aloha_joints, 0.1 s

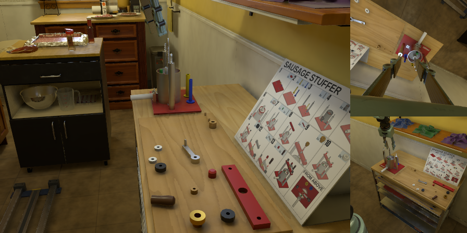R joints -18 22 103 1 38 -3, 782 252 1197, 26 10 -96, -34 94 1, 55. Torso joints 147. Base. Camera 656 -946 1378, 14 90 -41, 99 -16 -1
[-0.317, 0.390, 1.802, 0.025, 0.663, -0.047, 0.31, 0.147, 0.000, 0.000, 0.000]

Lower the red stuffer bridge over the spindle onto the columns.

[-0.228, 0.356, 1.887, 0.142, 0.633, -0.298, 0.34, 0.147, 0.000, 0.000, 0.000]
